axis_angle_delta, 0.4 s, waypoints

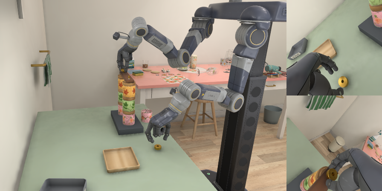R 578 -64 1075, 0 0 -100, 28 -96 0, 23, tips 16 28 125, 24 65 126, 7 66 126, -10 43 56, -22 42 51. L 505 269 853, -1 0 -100, -100 3 0, 41, tips 15 -19 124, 24 -75 125, 6 -75 125, -10 -41 66, -22 -39 60. Base. Camera 837 1119 1344, -28 -91 -32, -96 28 3

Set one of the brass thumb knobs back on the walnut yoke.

right position: 0.0 -0.1 0.3; rotation: 0.00 0.00 1.00 40.6; gripper: 3.4; thumb: 0.0 -0.6 0.0; index: -0.1 0.7 0.0; middle: 0.0 0.6 -0.1; ring: 0.0 -0.1 0.2; little: 0.0 -0.1 0.2
left position: -0.1 -0.1 0.0; rotation: 0.97 -0.10 -0.20 0.1; gripper: 4.2; thumb: 0.0 0.0 0.0; middle: 0.0 0.0 0.0; ring: 0.0 0.0 0.0; little: 0.0 0.0 0.0
base: 0.0 0.0 0.0
